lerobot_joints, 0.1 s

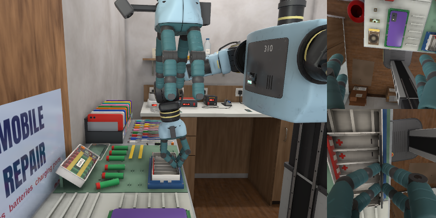R joints 74 31 -92 113 -98 86 88, 341 -54 49, -15 1 -99, -98 10 15, 0, tips 19 -8 130, 19 7 131, -19 7 130, -19 -8 131. L joints 119 62 -93 112 -68 106 -37, 402 251 314, 0 0 -100, 0 -100 0, 112, tips 19 66 131, 19 -66 131, -19 -66 131, -19 66 131. Torso joints 782. Base. Camera 467 617 351, -12 -97 -20, -99 12 1
{"right_j1.pos": 74.2, "right_j2.pos": 31.1, "right_j3.pos": -92.4, "right_j4.pos": 113.4, "right_j5.pos": -98.0, "right_j6.pos": 86.4, "right_j7.pos": 88.2, "right_grip.pos": 0, "right_thumb_x.pos": 18.9, "right_thumb_y.pos": -7.7, "right_thumb_z.pos": 130.4, "right_index_x.pos": 18.6, "right_index_y.pos": 6.6, "right_index_z.pos": 130.6, "right_middle_x.pos": -18.6, "right_middle_y.pos": 6.9, "right_middle_z.pos": 130.5, "right_ring_x.pos": -18.6, "right_ring_y.pos": -7.6, "right_ring_z.pos": 130.9, "left_j1.pos": 119.4, "left_j2.pos": 62.1, "left_j3.pos": -92.8, "left_j4.pos": 112.4, "left_j5.pos": -68.0, "left_j6.pos": 106.0, "left_j7.pos": -37.0, "left_grip.pos": 100, "left_thumb_x.pos": 18.6, "left_thumb_y.pos": 66.1, "left_thumb_z.pos": 131.0, "left_index_x.pos": 18.6, "left_index_y.pos": -66.1, "left_index_z.pos": 131.0, "left_middle_x.pos": -18.6, "left_middle_y.pos": -66.1, "left_middle_z.pos": 131.0, "left_ring_x.pos": -18.6, "left_ring_y.pos": 66.1, "left_ring_z.pos": 131.0, "t1.pos": 781.7, "forward.pos": 0.0, "left.pos": 0.0, "turn_left.pos": 0.0}

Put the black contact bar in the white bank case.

{"right_j1.pos": 74.1, "right_j2.pos": 31.2, "right_j3.pos": -92.4, "right_j4.pos": 113.5, "right_j5.pos": -98.0, "right_j6.pos": 86.4, "right_j7.pos": 88.3, "right_grip.pos": 0, "right_thumb_x.pos": 18.9, "right_thumb_y.pos": -7.2, "right_thumb_z.pos": 129.9, "right_index_x.pos": 18.6, "right_index_y.pos": 5.1, "right_index_z.pos": 129.7, "right_middle_x.pos": -18.6, "right_middle_y.pos": 5.4, "right_middle_z.pos": 129.5, "right_ring_x.pos": -18.6, "right_ring_y.pos": -6.1, "right_ring_z.pos": 129.9, "left_j1.pos": 119.4, "left_j2.pos": 62.1, "left_j3.pos": -92.8, "left_j4.pos": 112.4, "left_j5.pos": -68.0, "left_j6.pos": 106.0, "left_j7.pos": -37.0, "left_grip.pos": 100, "left_thumb_x.pos": 18.6, "left_thumb_y.pos": 66.1, "left_thumb_z.pos": 131.0, "left_index_x.pos": 18.6, "left_index_y.pos": -66.1, "left_index_z.pos": 131.0, "left_middle_x.pos": -18.6, "left_middle_y.pos": -66.1, "left_middle_z.pos": 131.0, "left_ring_x.pos": -18.6, "left_ring_y.pos": 66.1, "left_ring_z.pos": 131.0, "t1.pos": 781.7, "forward.pos": 0.0, "left.pos": 0.0, "turn_left.pos": 0.0}
